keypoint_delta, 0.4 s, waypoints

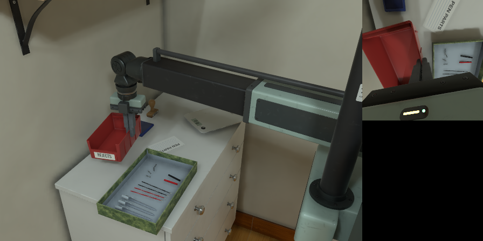R -181 662 1012, 0 100 0, 97 0 -26, 2. Camera 1587, 0 52 85, 100 1 0

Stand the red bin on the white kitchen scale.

R616500593504500497496500507
